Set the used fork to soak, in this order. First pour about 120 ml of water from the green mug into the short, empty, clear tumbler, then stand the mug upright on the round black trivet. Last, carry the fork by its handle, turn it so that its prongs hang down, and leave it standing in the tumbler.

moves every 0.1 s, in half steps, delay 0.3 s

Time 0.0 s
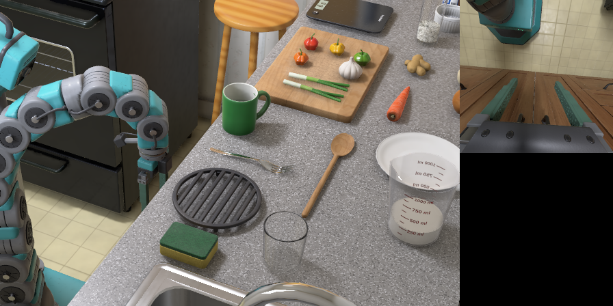C538 R461806595500600500540500591080e401736587

hold
R498496499
R498484499e502484501
R501468498e502466501
R501456498e502456501
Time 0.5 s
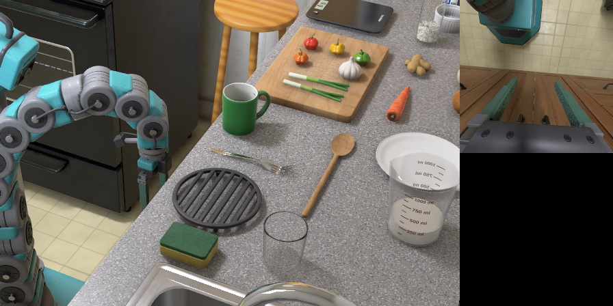C538 R461806595500600500540500591080e401736587

R498446499e500454500
R498446499e500456500
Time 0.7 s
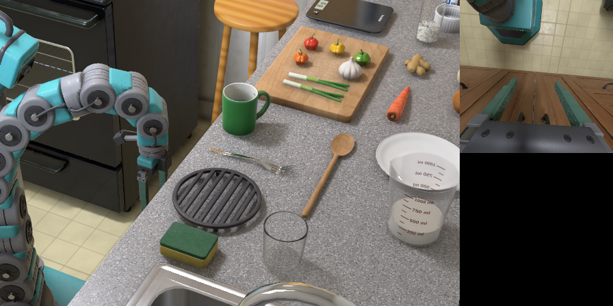C538 R461803595500600500540500591080e402732587

R501454498e502458501
R501460498e502460501
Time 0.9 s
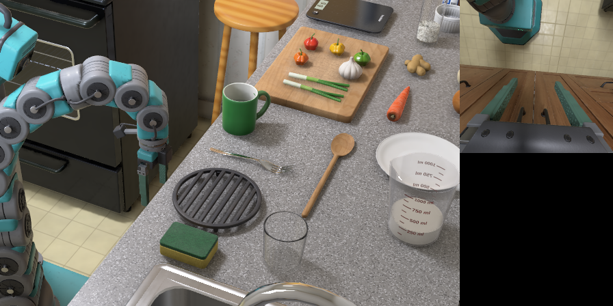C538 R461798595500600500540500591080e402729587

R498460499e500460500
R498460499e500460500
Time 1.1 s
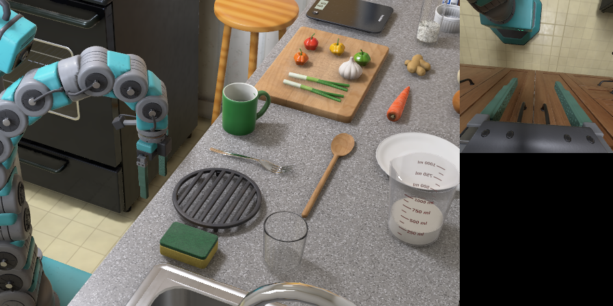C538 R461793595500600500540500591080e401724587

R499460497e502460501
R501466498e501462503
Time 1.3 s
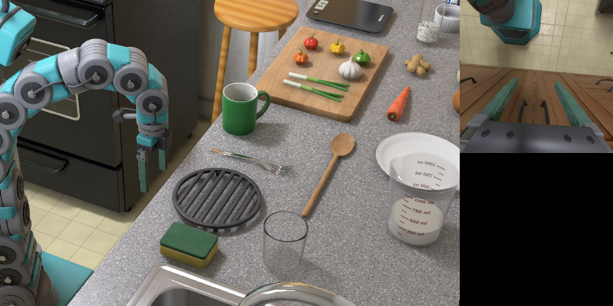C538 R461787595500600500540500591080e402718587

R500480500e501472503
R498494499
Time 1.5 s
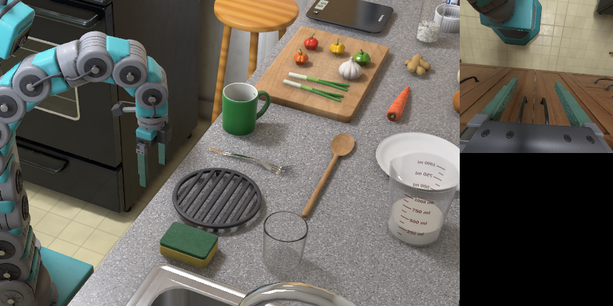C538 R461783595500600500540500591080e402713587

hold
hold
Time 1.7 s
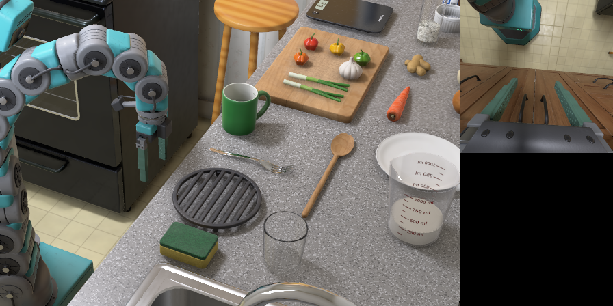C538 R461780595500600500540500591080e402710587

hold
hold
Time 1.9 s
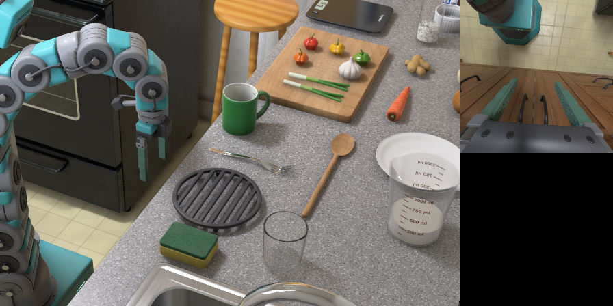C538 R461781595500600500540500591080e402710587

hold
Re504496481
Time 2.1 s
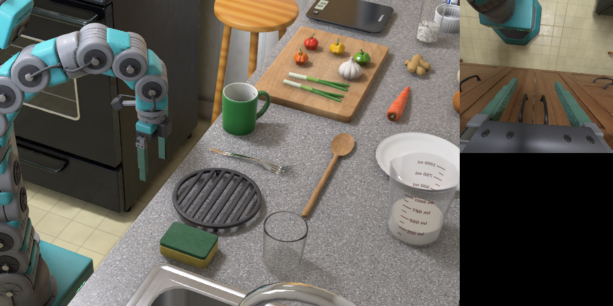C538 R461780595500600500540500591080e402710587

Re505494468
Re507496469
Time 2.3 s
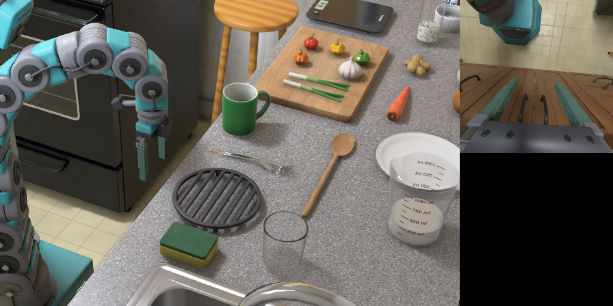C538 R461780595500600500540500591080e402710587

Re507498472
Re508498470
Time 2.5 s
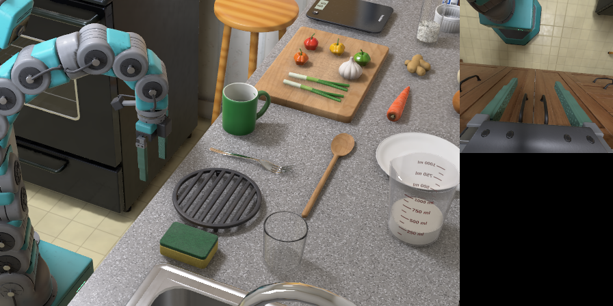C538 R461780595500600500540500592080e402709585

Re508500470
Re510502471
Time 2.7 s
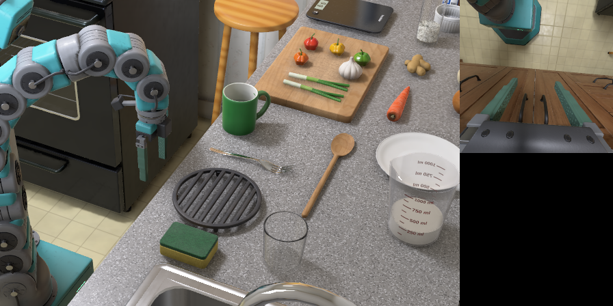C538 R461780595500600500540500591080e402709582

Re510502471
Re512504472
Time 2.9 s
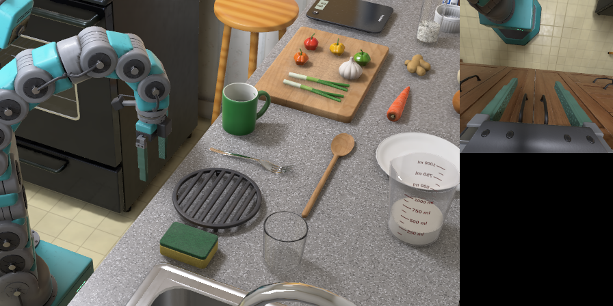C538 R461780595500600500540500591080e403709578

Re512504472
Re513506473
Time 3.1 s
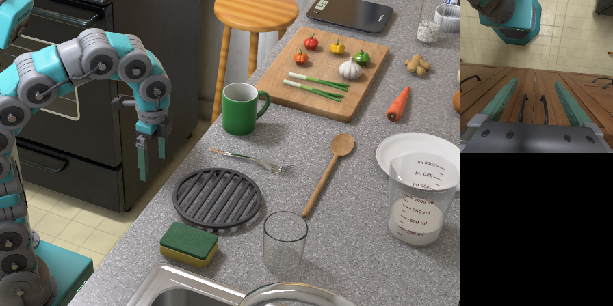C538 R461780595500600500540500592080e405709573

Re515508474
Re515508474
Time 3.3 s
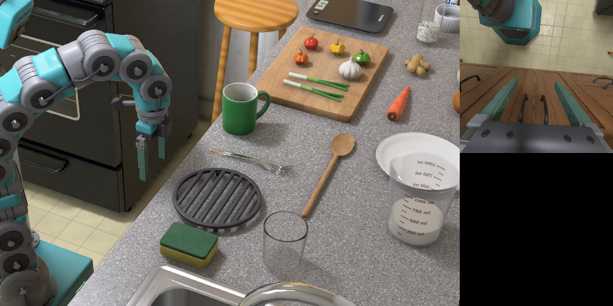C538 R461780595500600500540500591080e406709570

Re515508474
Re517510475
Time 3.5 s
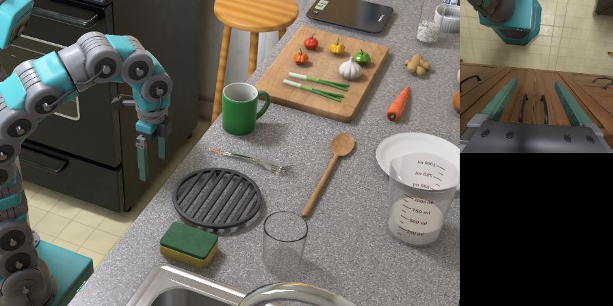C538 R461780595500600500540500592080e407710569

Re517512475
Re518512478
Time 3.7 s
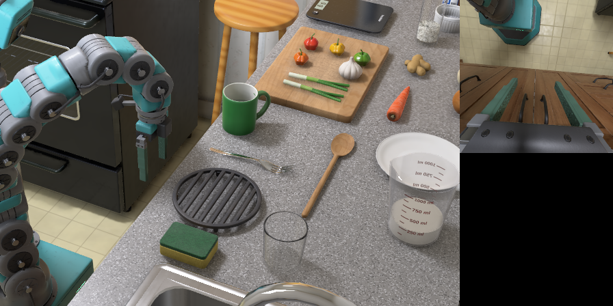C538 R461780595500600500540500591080e409711566

Re518514478
Re519514479
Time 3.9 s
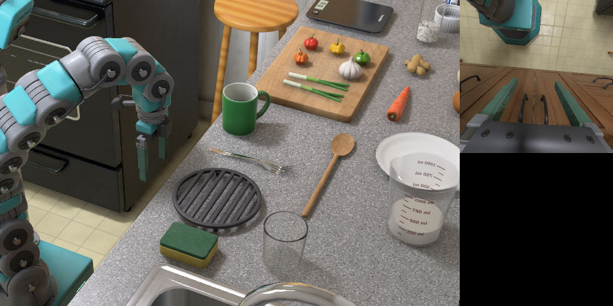C538 R461780595500600500540500592080e411712561

Re520514482
Re522516483
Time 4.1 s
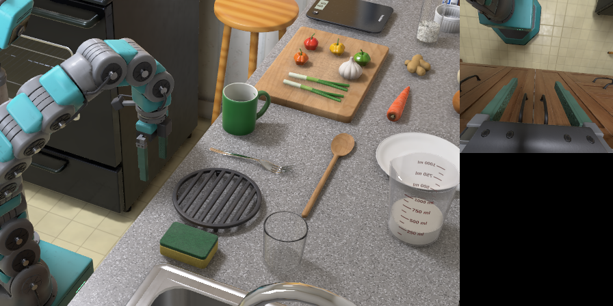C538 R461780595500600500540500592080e413714559

hold
R499498497500498500500e511508493
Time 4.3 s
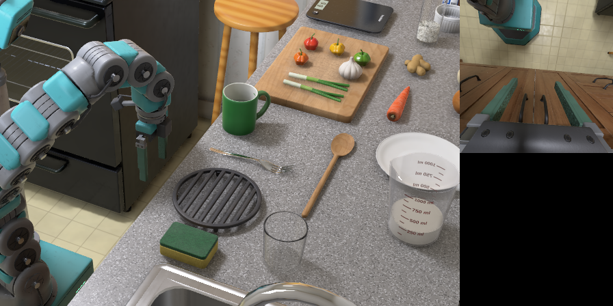C538 R461781595500600500540500592080e415715556

R499496497497494498500e505504499
R499496497491488495500
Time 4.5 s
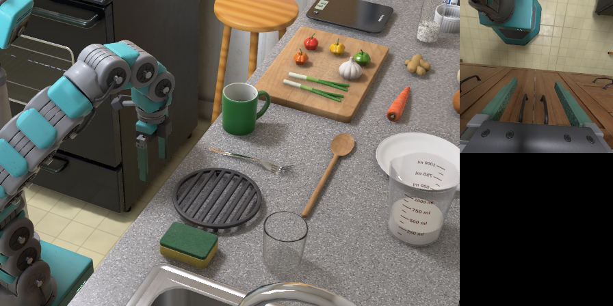C538 R461781595500600500540500592080e417717555

R501494498486478492500
R502490497483470490500
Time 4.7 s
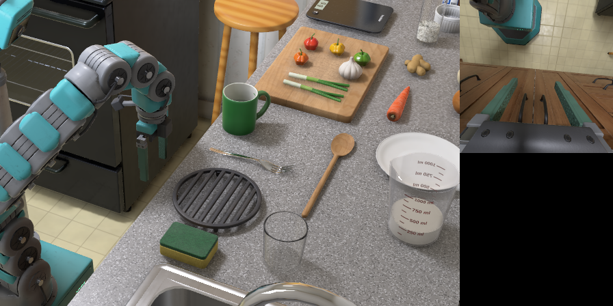C538 R461780595500600500539500592080e418717554

R502488497479462488500
R504486498475456488500
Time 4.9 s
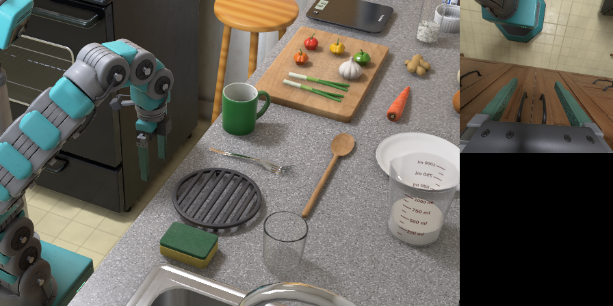C538 R461780595503600496534503594080e417717556

R505484499472454488500
R504482500472454488500e478492529
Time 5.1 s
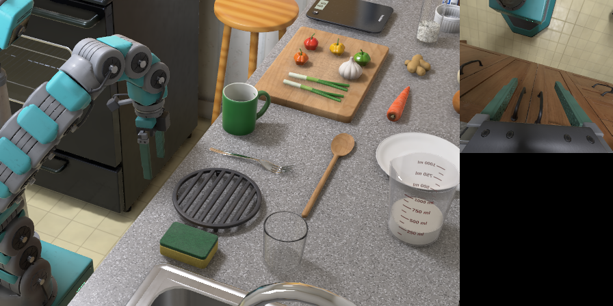C538 R462779594509599488518511598080e414715560

R504478500471456490500e479494527
R506476501470456492500
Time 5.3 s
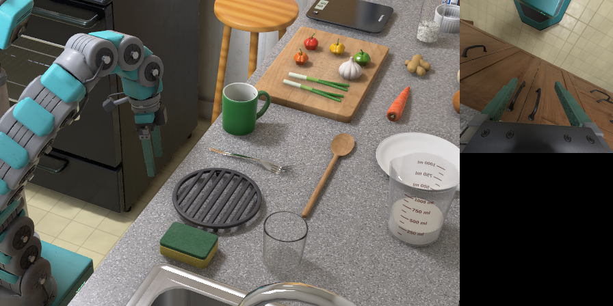C538 R463777594517596479501521598080e412714564

R508476502470456496500
R506474501469456498500
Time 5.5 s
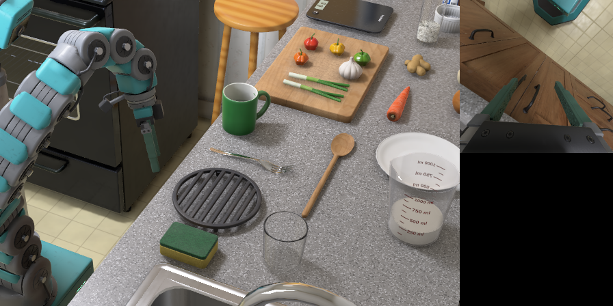C538 R463775595525593473486531594080e409713566

R505472503467456497500
R507470504466458499500
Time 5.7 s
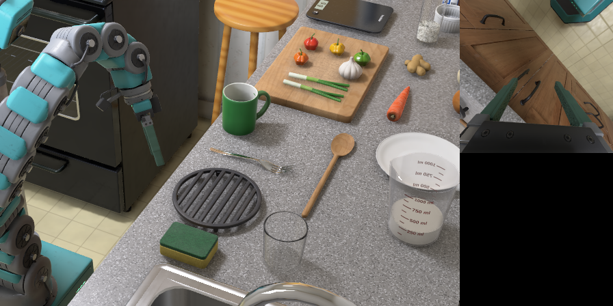C538 R464773595530590468474540588080e408712568

R509470505468458500500e486498520
R509470505467458501500e487500511
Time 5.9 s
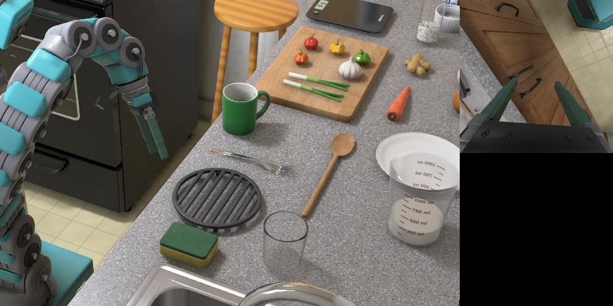C538 R465769595539584462458553574080e404712573

R510468503467458501500e484500511
R511468504467458501500e482500510
